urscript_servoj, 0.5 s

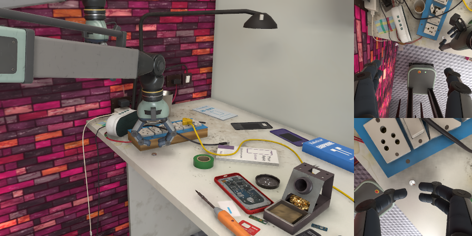R joints -15 79 269 0 -77 53, 713 11 31, 4 1 -100, 79 -61 3, 20, tips 0 -19 129, 12 18 130, -12 18 130. L joints 0 98 170 0 -98 90, 635 174 239, 0 0 -100, 0 -100 0, 126, tips 0 75 145, 12 -74 147, -12 -74 147. Torso joints 646. Camera 148 -692 440, 64 69 -34, 73 -68 1
servoj([-0.2668, 1.3807, 0.269, -0.0005, -1.3378, 0.9230]) # right
rq_move(214) # right
set_thumb([0.000, -0.019, 0.129]) # right
set_index([0.012, 0.018, 0.130]) # right
set_middle([-0.012, 0.018, 0.130]) # right
servoj([0.0055, 1.7028, 0.170, -0.0005, -1.7028, 1.5650]) # left
rq_move(0) # left
set_thumb([0.000, 0.075, 0.145]) # left
set_index([0.012, -0.074, 0.147]) # left
set_middle([-0.012, -0.074, 0.147]) # left
set_torso([0.646])

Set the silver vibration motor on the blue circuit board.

servoj([-0.2715, 1.3643, 0.272, 0.0003, -1.3207, 0.9277]) # right
rq_move(213) # right
set_index([0.012, 0.019, 0.131]) # right
